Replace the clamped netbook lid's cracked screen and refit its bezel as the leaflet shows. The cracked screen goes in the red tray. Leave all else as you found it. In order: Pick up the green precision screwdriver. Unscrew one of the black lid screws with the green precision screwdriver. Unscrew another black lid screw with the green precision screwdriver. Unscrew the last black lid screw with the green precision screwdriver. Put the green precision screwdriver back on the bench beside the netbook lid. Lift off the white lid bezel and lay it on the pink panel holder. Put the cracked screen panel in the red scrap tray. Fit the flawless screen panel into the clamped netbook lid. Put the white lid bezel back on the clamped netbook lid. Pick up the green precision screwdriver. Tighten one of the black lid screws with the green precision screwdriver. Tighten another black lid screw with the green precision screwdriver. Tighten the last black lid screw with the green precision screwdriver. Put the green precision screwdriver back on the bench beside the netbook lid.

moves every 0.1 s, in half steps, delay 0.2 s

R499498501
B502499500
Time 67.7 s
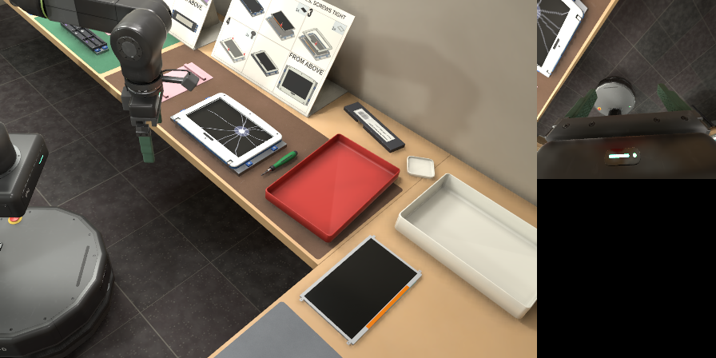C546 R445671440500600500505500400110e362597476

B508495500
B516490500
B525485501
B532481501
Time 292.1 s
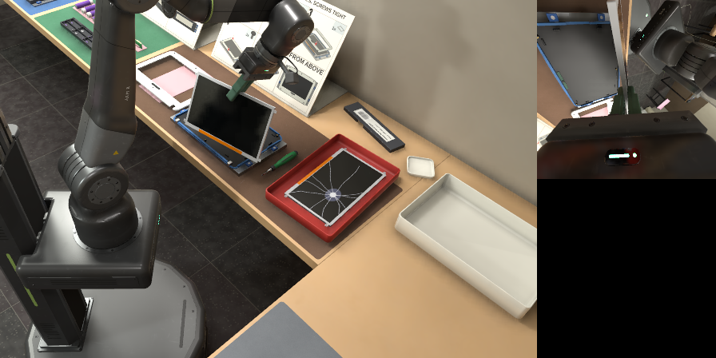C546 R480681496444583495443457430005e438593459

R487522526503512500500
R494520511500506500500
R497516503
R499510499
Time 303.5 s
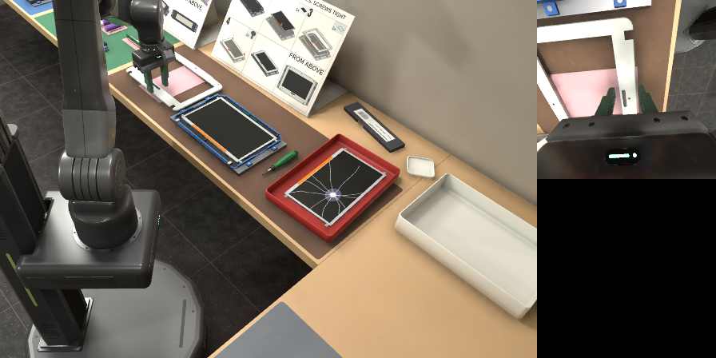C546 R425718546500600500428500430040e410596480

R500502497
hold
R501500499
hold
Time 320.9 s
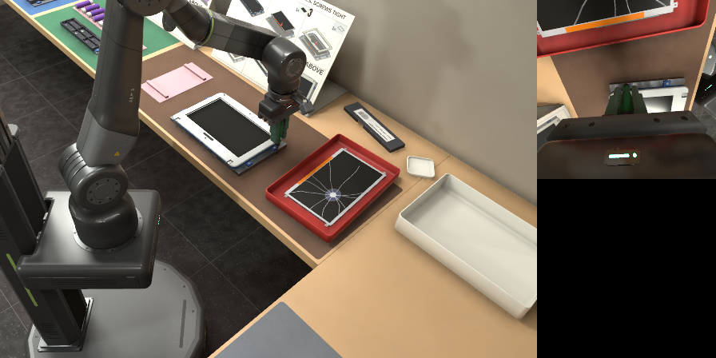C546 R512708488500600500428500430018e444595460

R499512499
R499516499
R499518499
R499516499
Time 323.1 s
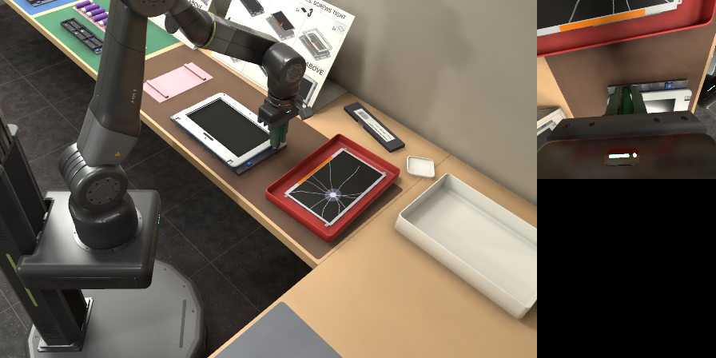C546 R512711488499600500428500430017e445596461

R499450501500482500500
R498460504500462500500
R501474507500434500500
R500488508501412499500
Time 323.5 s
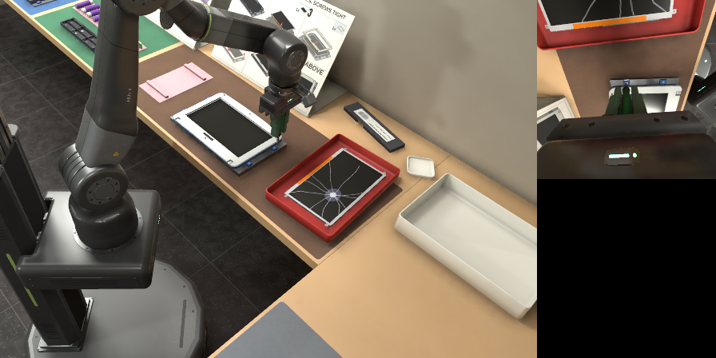C546 R512702489499600500440500420017e441593458

R500496511501400499500
R500496511499394499500
R500498511499392499500
R498498510500392500500
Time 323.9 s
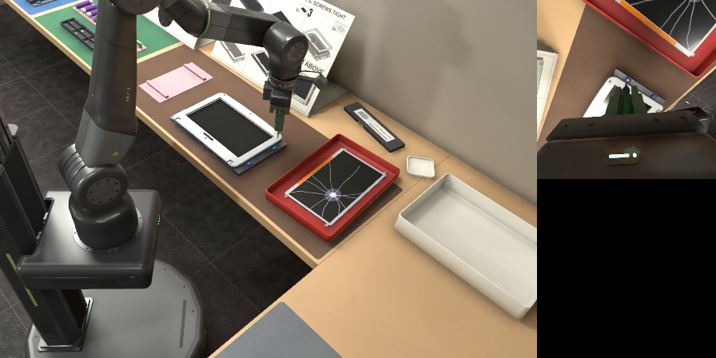C546 R513700491500600500510500400017e440593458

R498498510500390500500
R498498510501390499500
R497498511503392500500
R497496511500392500500
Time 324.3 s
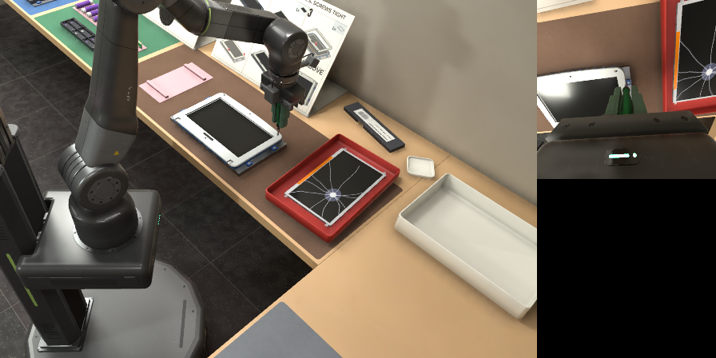C546 R513700494500600500581500441017e441594459

R498498510500392500500
R498498510501392499500
R498498510501392499500
R498496510500392500500
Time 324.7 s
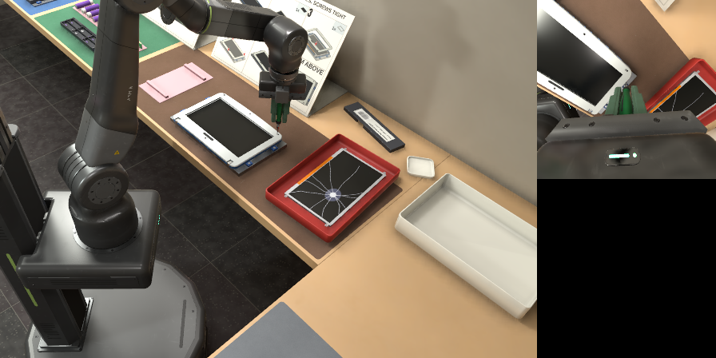C546 R512699497500600501598500521017e441594460

R498498510500390500500
R500498508500390500500
R498498507500392500500
R497498508501392501500
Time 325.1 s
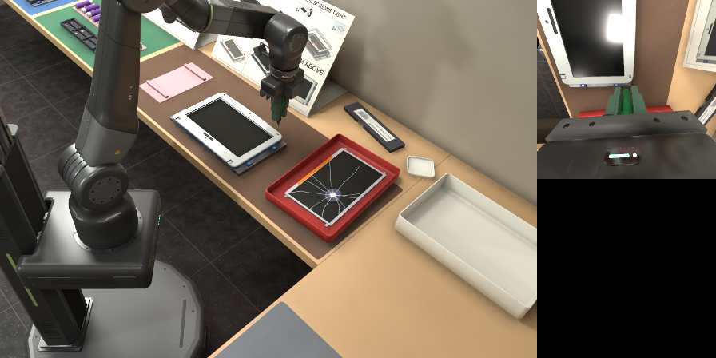C546 R512699499499600500558500581017e441594461

R498498507503396500500
R500500506501408499500
R498506504500432500500
R498510504500456500500
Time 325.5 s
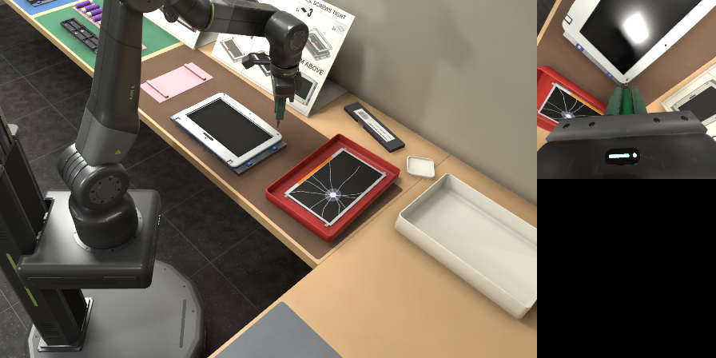C546 R512699501499600500474500597017e442595463

R499510501500480500500
R499508499500494500500
hold
hold
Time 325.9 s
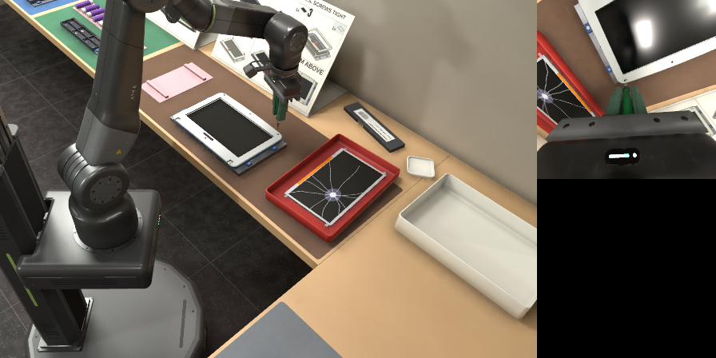C546 R512701502499600499455500589017e443596464

R499500499
hold
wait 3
R500502494
R502506493
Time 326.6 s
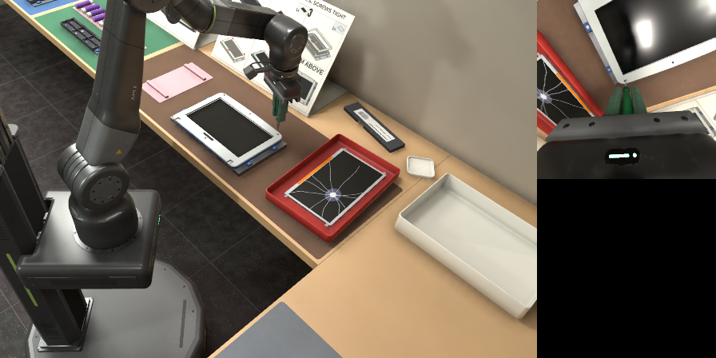C546 R512702502499600499455500589017e443596464

R506506492
R509506489
R506508492
R500508497
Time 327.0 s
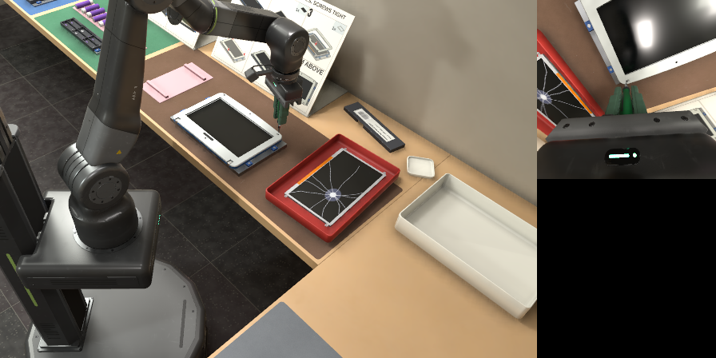C546 R513703501499600499455500589017e444596464

R496506501
R494502503
R494500503
R494498503
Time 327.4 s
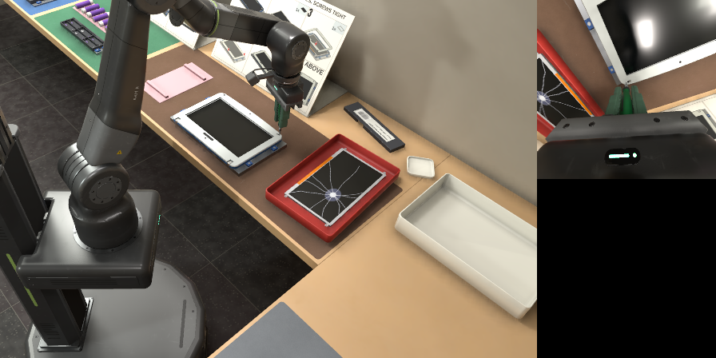C546 R513705500499600499455500589017e445597465

R494498503
hold
hold
R499496499
